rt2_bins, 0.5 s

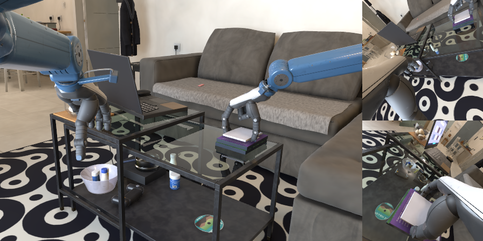R 663 -493 516, 0 -1 -100, 100 -1 1, 95, tips 21 9 177, 34 126 178, 9 126 178, -15 61 80, -31 60 73. L 780 98 613, 0 0 -100, -61 79 0, 136, tips 22 40 161, 30 -172 161, 6 -172 162, -18 -173 156, -40 -168 130. Camera 85 573 934, 61 -74 -30, -77 -64 2

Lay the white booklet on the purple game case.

0 128 128 128 128 128 128 70 128 117 128 128 133 128 128 134 129 128 128 128 128 128 128 128 128 128 128 128 128 0 128 128 128 128 128 128 128 128 128 128 128 128 128 128 128
